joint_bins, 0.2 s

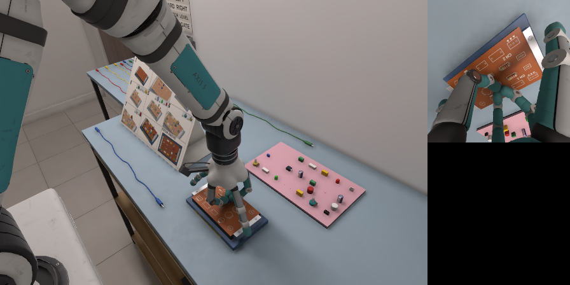R joints -7 26 122 0 31 8, 496 54 841, 1 0 -100, 100 -1 1, 3, tips 0 -8 132, 106 -35 135, 7 7 133, -7 7 133, -107 -35 134. Torso joints 653. Base. Camera 195 -317 1403, 47 64 -61, 77 -63 -7

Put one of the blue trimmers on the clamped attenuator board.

128 128 128 128 128 128 9 128 127 129 128 128 128 129 129 128 127 129 128 128 128 128 128 128 128 128
